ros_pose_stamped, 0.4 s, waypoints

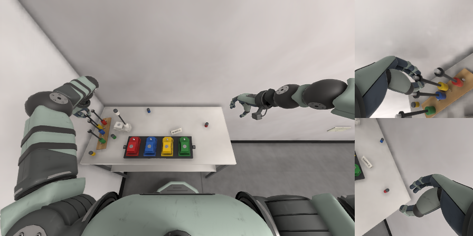R 450 -270 1131, 0 0 -100, 91 42 0, 43, tips 13 11 104, 20 67 106, 6 67 105, -8 34 55. L 528 535 985, -1 0 -100, 18 -98 0, 13, tips 12 -26 104, 20 -52 106, 5 -51 105, -8 -34 52. Base. Head 0 56. Camera 126 0 1556, 56 0 -83, 0 -100 0
right_pose: {position: {x: 0.4502, y: -0.2704, z: 1.1310}, orientation: {x: -0.540, y: -0.842, z: -0.002, w: 0.001}}
right_gripper: {position: 0.0434}
right_thumb: {thumb_x: 0.0129, thumb_y: 0.0110, thumb_z: 0.1043}
right_index: {index_x: 0.0200, index_y: 0.0672, index_z: 0.1056}
right_middle: {middle_x: 0.0056, middle_y: 0.0669, middle_z: 0.1051}
right_ring: {ring_x: -0.0081, ring_y: 0.0335, ring_z: 0.0555}
left_pose: {position: {x: 0.5281, y: 0.5355, z: 0.9850}, orientation: {x: -0.996, y: -0.092, z: 0.002, w: 0.001}}
left_gripper: {position: 0.0129}
left_thumb: {thumb_x: 0.0122, thumb_y: -0.0256, thumb_z: 0.1045}
left_index: {index_x: 0.0203, index_y: -0.0516, index_z: 0.1056}
left_middle: {middle_x: 0.0054, middle_y: -0.0506, middle_z: 0.1050}
left_ring: {ring_x: -0.0083, ring_y: -0.0339, ring_z: 0.0516}
base: {forward: 0.0000, left: 0.0000, turn_left: 0.000}
head: {pan: -0.002, tilt: 0.977}

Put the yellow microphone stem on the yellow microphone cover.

right_pose: {position: {x: 0.4499, y: -0.2704, z: 1.1311}, orientation: {x: -0.540, y: -0.842, z: -0.003, w: 0.001}}
right_gripper: {position: 0.0437}
right_thumb: {thumb_x: 0.0131, thumb_y: 0.0109, thumb_z: 0.1042}
right_index: {index_x: 0.0201, index_y: 0.0674, index_z: 0.1056}
right_middle: {middle_x: 0.0055, middle_y: 0.0669, middle_z: 0.1051}
right_ring: {ring_x: -0.0081, ring_y: 0.0335, ring_z: 0.0556}
left_pose: {position: {x: 0.5106, y: 0.4714, z: 1.0328}, orientation: {x: -0.964, y: -0.267, z: 0.002, w: -0.001}}
left_gripper: {position: 0.0005}
left_thumb: {thumb_x: 0.0131, thumb_y: -0.0386, thumb_z: 0.1015}
left_index: {index_x: 0.0193, index_y: -0.0445, index_z: 0.1036}
left_middle: {middle_x: 0.0047, middle_y: -0.0454, middle_z: 0.1038}
left_ring: {ring_x: -0.0082, ring_y: -0.0339, ring_z: 0.0486}
